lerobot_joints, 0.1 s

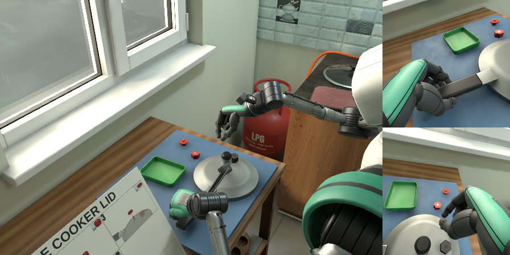R joints 51 37 -41 118 32 -84 74, 547 -84 141, 14 38 -91, 97 -25 5, 0, tips 15 38 122, 16 56 124, 6 43 73, -10 41 65, -21 39 58. L joints 13 39 -17 128 30 -71 53, 477 145 45, 9 -40 -91, -99 -13 -4, 26, tips 16 -25 124, 22 -66 126, 4 -66 125, -13 -66 122, -28 -66 109. Torso joints 230. Base. Camera -2 690 819, 54 -62 -56, -76 -64 -3
{"right_j1.pos": 51.5, "right_j2.pos": 36.9, "right_j3.pos": -40.9, "right_j4.pos": 117.7, "right_j5.pos": 31.9, "right_j6.pos": -83.9, "right_j7.pos": 73.5, "right_grip.pos": 0, "right_thumb_x.pos": 15.3, "right_thumb_y.pos": 38.5, "right_thumb_z.pos": 122.3, "right_index_x.pos": 16.3, "right_index_y.pos": 55.8, "right_index_z.pos": 123.6, "right_middle_x.pos": 6.5, "right_middle_y.pos": 43.5, "right_middle_z.pos": 73.0, "right_ring_x.pos": -9.8, "right_ring_y.pos": 40.5, "right_ring_z.pos": 64.5, "right_little_x.pos": -21.0, "right_little_y.pos": 39.1, "right_little_z.pos": 58.2, "left_j1.pos": 13.5, "left_j2.pos": 39.5, "left_j3.pos": -16.8, "left_j4.pos": 128.4, "left_j5.pos": 30.1, "left_j6.pos": -70.7, "left_j7.pos": 53.0, "left_grip.pos": 27, "left_thumb_x.pos": 15.5, "left_thumb_y.pos": -24.9, "left_thumb_z.pos": 124.2, "left_index_x.pos": 21.6, "left_index_y.pos": -65.8, "left_index_z.pos": 125.7, "left_middle_x.pos": 3.6, "left_middle_y.pos": -66.2, "left_middle_z.pos": 124.9, "left_ring_x.pos": -12.6, "left_ring_y.pos": -66.2, "left_ring_z.pos": 121.8, "left_little_x.pos": -27.8, "left_little_y.pos": -65.8, "left_little_z.pos": 109.0, "t1.pos": 229.5, "forward.pos": 0.0, "left.pos": 0.0, "turn_left.pos": 0.0}

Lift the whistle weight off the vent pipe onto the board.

{"right_j1.pos": 51.2, "right_j2.pos": 37.0, "right_j3.pos": -40.9, "right_j4.pos": 118.2, "right_j5.pos": 31.9, "right_j6.pos": -83.9, "right_j7.pos": 73.6, "right_grip.pos": 12, "right_thumb_x.pos": 15.2, "right_thumb_y.pos": 25.6, "right_thumb_z.pos": 124.1, "right_index_x.pos": 15.1, "right_index_y.pos": 68.0, "right_index_z.pos": 125.5, "right_middle_x.pos": 6.5, "right_middle_y.pos": 43.5, "right_middle_z.pos": 74.3, "right_ring_x.pos": -9.7, "right_ring_y.pos": 40.4, "right_ring_z.pos": 65.8, "right_little_x.pos": -20.8, "right_little_y.pos": 38.6, "right_little_z.pos": 59.2, "left_j1.pos": 13.5, "left_j2.pos": 39.4, "left_j3.pos": -16.8, "left_j4.pos": 128.4, "left_j5.pos": 30.1, "left_j6.pos": -70.6, "left_j7.pos": 53.0, "left_grip.pos": 12, "left_thumb_x.pos": 18.3, "left_thumb_y.pos": -56.7, "left_thumb_z.pos": 112.1, "left_index_x.pos": 20.6, "left_index_y.pos": -48.5, "left_index_z.pos": 120.2, "left_middle_x.pos": 3.9, "left_middle_y.pos": -58.0, "left_middle_z.pos": 122.0, "left_ring_x.pos": -11.8, "left_ring_y.pos": -61.5, "left_ring_z.pos": 120.1, "left_little_x.pos": -27.6, "left_little_y.pos": -63.1, "left_little_z.pos": 108.6, "t1.pos": 229.5, "forward.pos": 0.0, "left.pos": 0.3, "turn_left.pos": 0.0}
